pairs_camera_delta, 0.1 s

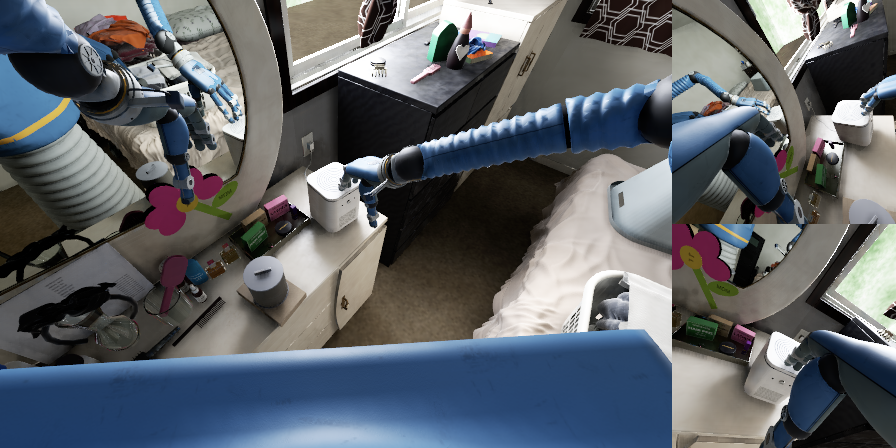R 74 -73 944, -4 57 82, -50 -72 48, 154, tips 26 -17 196, 37 165 199, 7 168 199, -22 169 193. L -320 -135 647, 0 63 78, 6 77 -63, 154, tips 26 17 196, 37 -167 198, 7 -168 200, -22 -169 194. Camera 1696, 0 -63 -78

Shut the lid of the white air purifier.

R: position x=+1 y=-12 z=-17 rotation rx=-0.5 ry=+0.1 rz=-0.2 thumb thumb_x=+0 thumb_y=+0 thumb_z=+0 index index_x=+0 index_y=+2 index_z=+0 middle middle_x=+0 middle_y=+0 middle_z=+0 ring ring_x=+0 ring_y=+0 ring_z=+0 | L: position x=+0 y=+0 z=+0
